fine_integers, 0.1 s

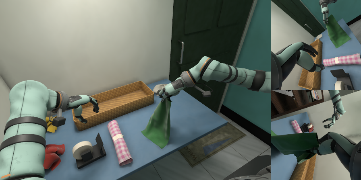R 500 115 991, 50 18 -85, 0 98 20, 0, tips 14 36 105, 20 44 106, 2 38 105. L 519 415 1021, 8 -15 -99, -49 85 -17, 39, tips 13 -13 104, 18 -65 105, 3 -66 105. Base. Camera 98 397 1370, 77 -30 -56, -42 -91 -8
49991,11533,99120,678,26056,2689,0,1443,3557,10479,1997,4417,10613,229,3766,10537,51924,41489,102080,-8013,29861,-2552,3941,1268,-1330,10415,1752,-6512,10514,337,-6550,10499,0,0,0

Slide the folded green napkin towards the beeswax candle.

50088,10342,98201,747,26069,2909,52,1561,5737,9488,1565,2717,9887,417,3149,10114,51927,41506,102070,-8014,29859,-2539,3929,1278,-1384,10415,1748,-6490,10510,341,-6479,10494,0,-3,-1
